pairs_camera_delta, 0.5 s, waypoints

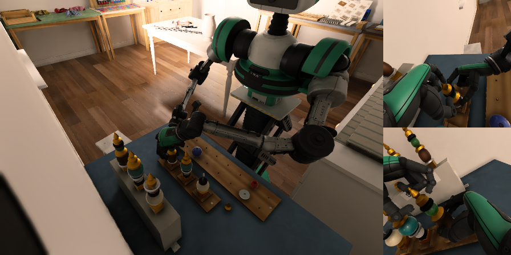R -88 117 834, 34 83 -44, -93 24 -27, 33, tips 15 20 124, 24 68 125, 7 69 125, -10 42 56, -22 42 51. L -81 68 785, 2 55 83, 98 16 -13, 21, tips 17 -22 106, 17 -72 107, 7 -43 73, -9 -40 63, -22 -40 56. Base. Camera 702, 1 -76 -66

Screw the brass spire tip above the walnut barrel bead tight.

R: position x=-1 y=+0 z=+1 rotation rx=-0.1 ry=+0.0 rz=+0.0 grip=-14 thumb thumb_x=+3 thumb_y=+31 thumb_z=-10 index index_x=-2 index_y=-13 index_z=-4 middle middle_x=-1 middle_y=-13 middle_z=-5 ring ring_x=+1 ring_y=+0 ring_z=+0 little little_x=+1 little_y=-1 little_z=+1 | L: rotation rx=+0.4 ry=-43.8 rz=-38.6 grip=+1 thumb thumb_x=+0 thumb_y=+0 thumb_z=+0 index index_x=+0 index_y=+0 index_z=+0 middle middle_x=+0 middle_y=+0 middle_z=+2 ring ring_x=+0 ring_y=+0 ring_z=+3 little little_x=+1 little_y=+1 little_z=+4 | base forward=+0 left=+0 turn_left=+0.0
